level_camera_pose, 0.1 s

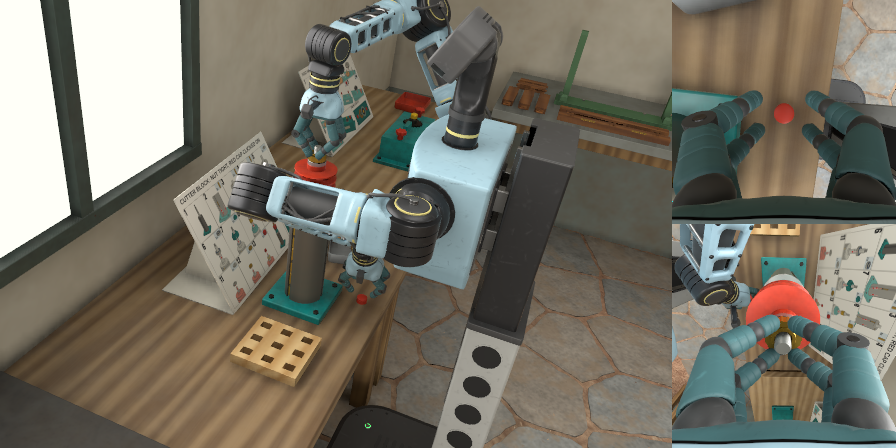R 21 554 1166, 0 100 0, -94 0 35, 6, tips 20 -11 128, 19 11 129, -19 12 128, -19 -13 129. L 166 901 1171, 12 91 40, 96 0 -28, 39, tips 19 27 131, 19 -27 131, -19 -28 131, -19 27 131. Base. Camera 954, 6 53 85, 99 -11 0
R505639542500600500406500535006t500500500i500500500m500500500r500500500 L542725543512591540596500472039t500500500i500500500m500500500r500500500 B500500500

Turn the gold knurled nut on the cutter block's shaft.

R505639542500600500445500583000t499508497i500485493m500486494r500517492 Lt500501500r500501500
